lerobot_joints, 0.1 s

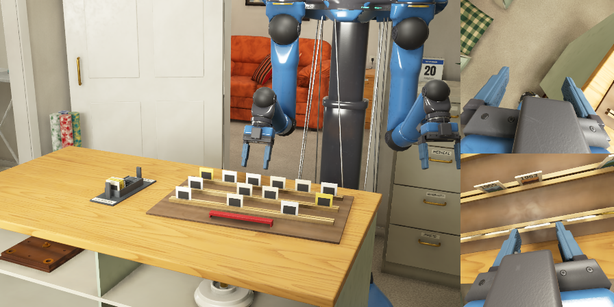R joints 1 -12 137 0 -99 0, 418 -222 86, 43 -1 -90, -2 -100 0, 62. L joints 21 -5 142 0 -109 0, 411 343 147, 45 17 -88, 36 -93 0, 94. Torso joints 698. Base. Camera 1997 205 629, -91 -30 -30, -31 95 1
{"right_j1.pos": 1.2, "right_j2.pos": -12.2, "right_j3.pos": 137.3, "right_j4.pos": 0.2, "right_j5.pos": -99.4, "right_j6.pos": -0.2, "right_grip.pos": 66, "left_j1.pos": 21.2, "left_j2.pos": -4.6, "left_j3.pos": 142.4, "left_j4.pos": 0.2, "left_j5.pos": -109.4, "left_j6.pos": -0.1, "left_grip.pos": 100, "t1.pos": 698.2, "forward.pos": 0.0, "left.pos": 0.0, "turn_left.pos": 0.0}

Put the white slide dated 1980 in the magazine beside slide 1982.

{"right_j1.pos": 1.3, "right_j2.pos": -13.3, "right_j3.pos": 135.7, "right_j4.pos": 0.3, "right_j5.pos": -96.7, "right_j6.pos": -0.3, "right_grip.pos": 66, "left_j1.pos": 21.2, "left_j2.pos": -4.6, "left_j3.pos": 142.5, "left_j4.pos": 0.2, "left_j5.pos": -109.4, "left_j6.pos": -0.1, "left_grip.pos": 100, "t1.pos": 698.2, "forward.pos": 0.2, "left.pos": 0.0, "turn_left.pos": 0.0}
